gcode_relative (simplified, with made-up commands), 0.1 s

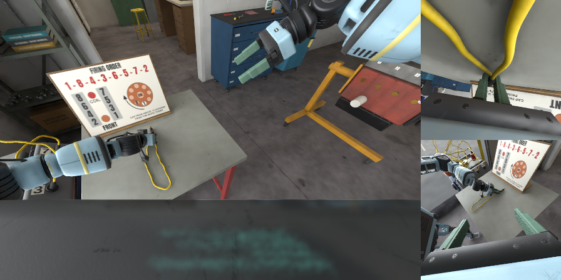R 516 -88 1232, 0 77 -64, 100 -1 0, 100. L 581 306 856, 76 -1 -65, 0 100 0, 14. Base. Head 0 52. Camera 111 0 1418, 62 0 -79, 0 -100 0

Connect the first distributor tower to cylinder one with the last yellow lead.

T1 G91 G1 X0.0 Y0.0 Z0.0 A0.0 B0.0 C0.0 S110.0
T2 G91 G1 X0.0 Y-0.1 Z7.0 A0.0 B0.0 C0.0 S0.2
